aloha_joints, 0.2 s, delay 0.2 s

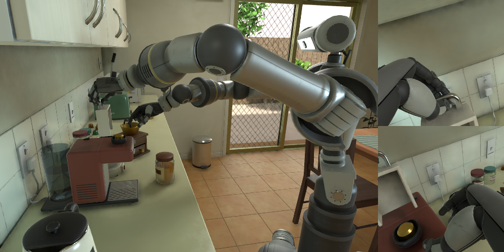R joints 94 8 -85 75 -140 45 -64, 710 178 1112, 19 77 -61, 97 -23 0, 27, tips 13 12 105, 12 66 105, 5 36 62, -8 34 55, -18 33 49. L joints -45 139 48 88 45 -45 118, 770 274 1210, 59 -16 -79, -70 -59 -40, 3, tips 13 -32 104, 17 -49 105, 4 -46 105, -10 -51 101, -23 -44 92. Torso joints 257. Camera 172 880 1371, 40 -87 -30, -91 -42 1
[-0.794, 2.421, 0.830, 1.529, 0.791, -0.785, 2.058, 0.04, 0.013, -0.032, 0.104, 0.017, -0.049, 0.105, 0.004, -0.046, 0.105, -0.010, -0.051, 0.101, -0.023, -0.044, 0.092, 1.634, 0.136, -1.492, 1.301, -2.437, 0.786, -1.109, 0.33, 0.013, 0.012, 0.105, 0.012, 0.066, 0.105, 0.005, 0.036, 0.062, -0.008, 0.034, 0.055, -0.018, 0.033, 0.049, 0.257]

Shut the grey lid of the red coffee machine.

[-0.793, 2.422, 0.831, 1.530, 0.792, -0.787, 2.057, 0.00, 0.015, -0.042, 0.101, 0.017, -0.041, 0.103, 0.004, -0.045, 0.104, -0.010, -0.051, 0.101, -0.023, -0.044, 0.092, 1.634, 0.176, -1.489, 1.347, -2.432, 0.792, -1.109, 0.33, 0.013, 0.012, 0.105, 0.012, 0.066, 0.105, 0.005, 0.037, 0.062, -0.008, 0.034, 0.055, -0.017, 0.033, 0.050, 0.257]
